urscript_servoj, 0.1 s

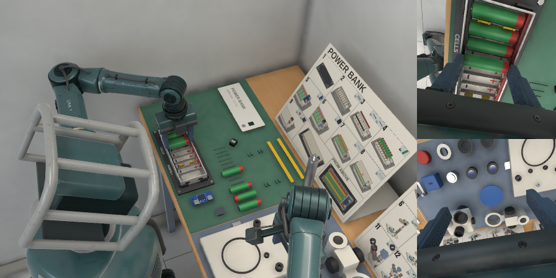R joints 141 42 -109 104 -51 98 -122, 376 -178 270, 0 0 -100, 0 100 0, 110. L joints 78 92 -76 126 92 -92 -55, 321 387 48, 1 0 -100, 100 0 1, 64. Torso joints 248. Base. Camera 85 -511 1125, 23 61 -76, 93 -36 -1
servoj([2.4581, 0.7321, -1.9031, 1.8166, -0.8840, 1.7064, -2.1210]) # right
rq_move(0) # right
servoj([1.3697, 1.5998, -1.3178, 2.1998, 1.5997, -1.6070, -0.9675]) # left
rq_move(107) # left
set_torso([0.248])
set_base([0.000, 0.000, 0.0000])

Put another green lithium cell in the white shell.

servoj([1.3627, 1.6006, -1.3234, 2.2004, 1.5925, -1.5961, -0.9677]) # left
rq_move(128) # left
